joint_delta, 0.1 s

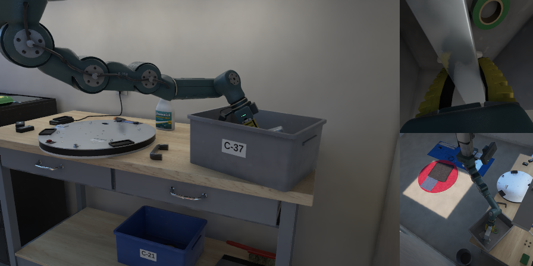R joints 32 62 11 16 -25 -68 54, 488 -475 99, 8 -52 -85, 99 16 -1, 43. Torso joints 347. Base. Camera -540 -649 398, 90 35 -26, 37 -93 3

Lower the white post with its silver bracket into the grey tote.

R500507481495496517509490 B500500500
